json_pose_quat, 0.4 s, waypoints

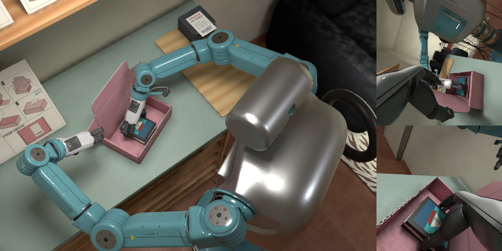R 514 2 866, 0 0 -100, -1 100 0, 80, tips 14 -1 126, 21 93 126, 4 94 125. L 549 193 1063, 23 -41 -88, 57 79 -22, 64, tips 15 -7 124, 21 -86 126, 4 -86 125. Base. Camera 66 464 2191, 19 -38 -90, -87 -50 3
{"right": {"position": [0.514, 0.002, 0.866], "rotation": [0.001, 0.005, -1.000, 0.000], "gripper": 0.080, "thumb": [0.014, -0.001, 0.126], "index": [0.021, 0.093, 0.126], "middle": [0.004, 0.094, 0.125]}, "left": {"position": [0.549, 0.193, 1.063], "rotation": [0.175, 0.273, 0.931, -0.168], "gripper": 0.064, "thumb": [0.015, -0.007, 0.124], "index": [0.021, -0.086, 0.126], "middle": [0.004, -0.086, 0.125]}, "base": [0.000, 0.000, 0.000]}

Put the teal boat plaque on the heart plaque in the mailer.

{"right": {"position": [0.514, 0.002, 0.860], "rotation": [-0.001, 0.005, -1.000, 0.000], "gripper": 0.083, "thumb": [0.014, -0.003, 0.125], "index": [0.021, 0.095, 0.126], "middle": [0.004, 0.096, 0.125]}, "left": {"gripper": 0.065, "middle": [0.004, -0.087, 0.126]}}
